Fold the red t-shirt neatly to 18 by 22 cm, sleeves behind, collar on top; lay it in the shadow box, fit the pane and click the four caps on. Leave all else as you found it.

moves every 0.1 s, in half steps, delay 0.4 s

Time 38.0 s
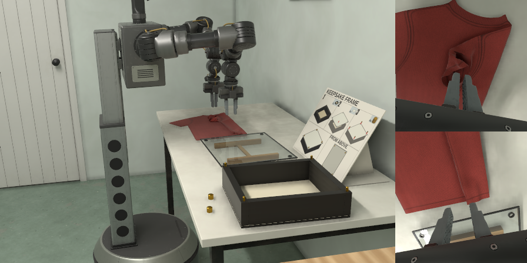C517 R539632749500600500598500518030e549535697 L523641820499600500598501518007e511537870

L491540501501500498503e503522493
L475520497501500498503e501512496
L470504495501500498503
L468500494500498500496
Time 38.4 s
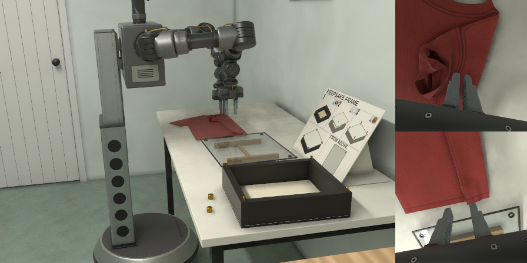C517 R539632749500600500598500518030e549535697 L534651821499600499599501517007e513546866

L467500496500500500495
L467500496500500500495
L467500496500500500507
L467500496
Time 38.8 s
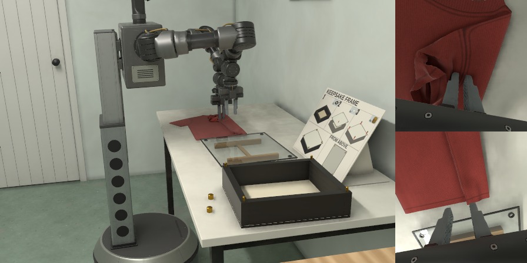C517 R539632749500600500598500518030e548535697 L531657821500600500599500517010e513549866

L467500496
L467500496500500500497
L467500496
L467500496500500500505
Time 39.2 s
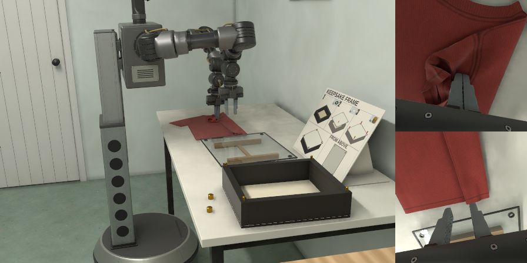C517 R539632749500600500598500518030e548535696 L525657820500600500598500517000e512550867

L465500495
L465500495e502498494
L467500496e501500496
L470500495e501502496
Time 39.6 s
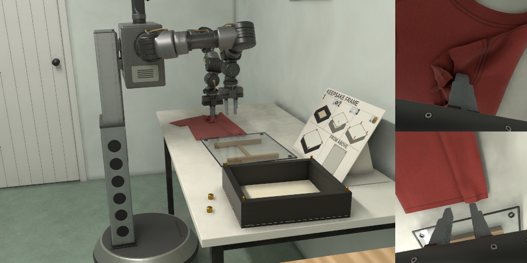C517 R539632749500600500598500518030e548535696 L518657820500600500598500518000e511551869

L468500494
L467500496
L467500496
L467500496
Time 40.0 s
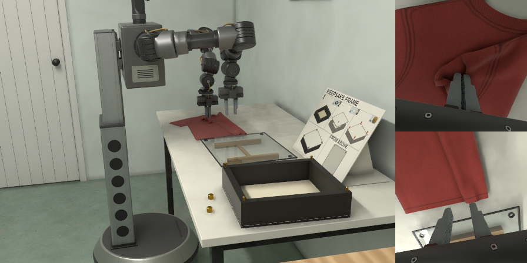C517 R539632749500600500598500518030e548535696 L511657819500600500598500518003e511551868

L469494497
L472484496
L474468495500500500509
L474450495
